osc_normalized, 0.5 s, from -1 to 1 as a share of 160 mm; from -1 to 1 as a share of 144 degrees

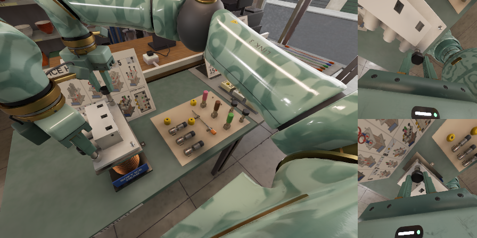R 584 -37 247, 0 -1 -100, -56 -83 1, 30. L 394 53 245, 0 0 -100, -90 -44 0, 29. Base. Camera 149 -42 518, 54 -35 -76, -54 -84 0

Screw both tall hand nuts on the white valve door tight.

[0.000, 0.000, 0.000, 0.005, 0.001, -0.413, 0.63, -0.005, 0.001, -0.001, -0.001, 0.000, -0.416, 0.63, 0.000, 0.000, 0.000]
